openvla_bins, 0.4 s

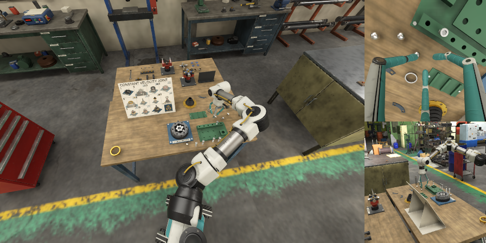R 268 -58 1149, -1 56 83, -98 15 -11, 40, tips 0 -26 200, 23 13 199, -23 13 199. Base. Head -76 56. Camera 986, 0 -55 -83

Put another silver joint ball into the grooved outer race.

136 128 137 128 128 128 58 128 128 128 128 128 128 128 128 128 128 128 128 128 128
